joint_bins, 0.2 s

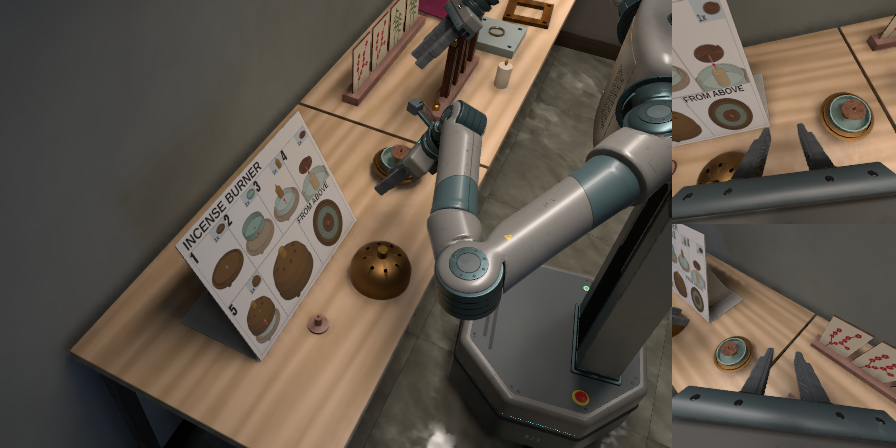R joints 117 51 -122 140 -131 52 85, 557 -154 1009, 58 33 -74, 40 -91 -10, 39. L joints 68 55 -74 140 -130 86 68, 537 211 924, 52 -13 -85, -24 -97 0, 50. Torso joints 680. Camera 369 1193 1867, 19 -65 -74, -95 -30 3

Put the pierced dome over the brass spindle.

128 128 128 128 128 128 128 77 124 158 130 130 134 105 106 99 128
